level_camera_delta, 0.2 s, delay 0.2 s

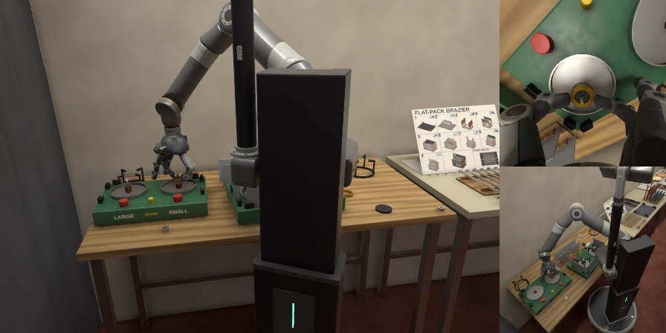R -295 547 1327, 0 100 0, -84 0 55, 37, tips 0 -32 158, 30 98 176, 0 28 160, -30 95 177. Base. Camera 656, -1 36 93, 100 3 0

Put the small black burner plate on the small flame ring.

R515477505500512500504t500498500i500518489m500502500r500519489 B500500500
